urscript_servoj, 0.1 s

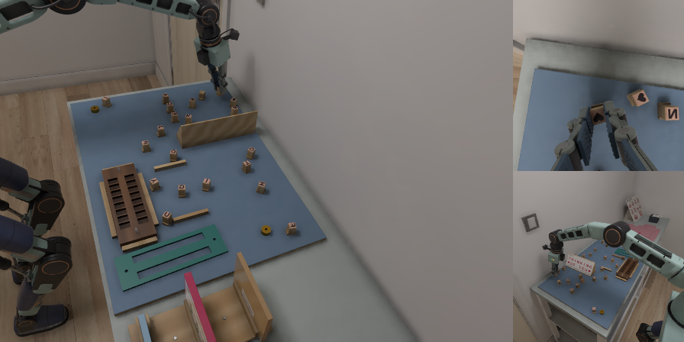R joints 3 65 9 46 -4 55 -21, 776 36 70, 24 9 -97, 39 -92 1, 17. Torso joints 335. Base. Camera 359 -949 781, 37 59 -72, 90 -43 11
servoj([0.0481, 1.1324, 0.1624, 0.8053, -0.0665, 0.9685, -0.3704])
rq_move(224)
set_torso([0.335])
set_base([0.000, 0.000, 0.0000])

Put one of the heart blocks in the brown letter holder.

servoj([0.0538, 1.0282, 0.1377, 0.8971, -0.0563, 0.9727, -0.2888])
rq_move(235)
